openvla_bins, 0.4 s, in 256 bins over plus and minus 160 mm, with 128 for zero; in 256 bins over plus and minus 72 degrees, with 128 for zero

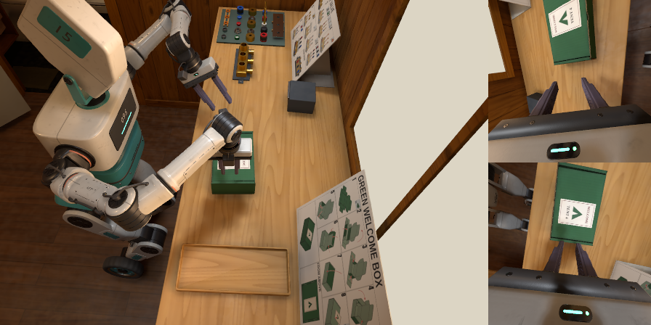R -45 23 1056, -1 43 90, 100 -1 2, 31. L -86 -218 1216, 48 61 63, -88 30 38, 60. Base. Camera 1029, 2 -58 -81

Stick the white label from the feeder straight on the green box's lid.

134 112 179 122 128 128 51 128 128 128 128 128 128 120 128 128 128
